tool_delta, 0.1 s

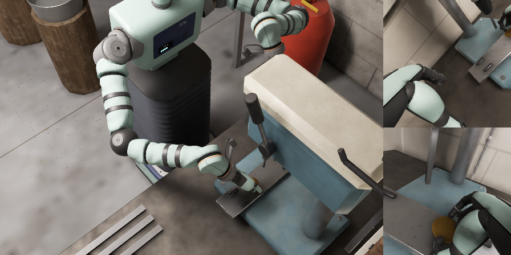R 153 1218 589, 37 87 33, 65 1 -76, 24, tips 14 14 91, 13 64 92, 5 37 57. L 242 1056 847, 0 100 0, -64 0 77, 81, tips 13 10 103, 18 -89 104, 3 -90 105. Camera 1292, -3 83 55, 100 3 0

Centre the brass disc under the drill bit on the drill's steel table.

R524501523500500500497t500501500i500497499m500500501 L500500500500500500500
